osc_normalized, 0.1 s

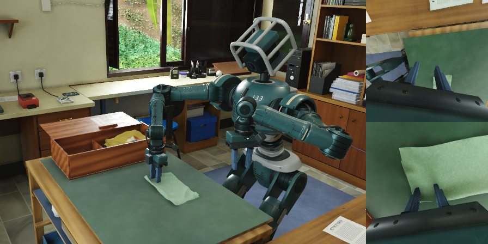R 501 -127 26, 2 0 -100, 0 100 0, 34. L 402 277 227, 0 0 -100, 94 -33 0, 38. Base. Camera 1230 1089 764, -55 -77 -32, -82 57 3

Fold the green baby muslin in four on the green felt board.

[0.019, 0.001, 0.000, 0.000, 0.000, 0.000, 0.37, 0.000, 0.000, 0.000, 0.000, 0.000, 0.000, 0.30, 0.000, 0.000, 0.000]
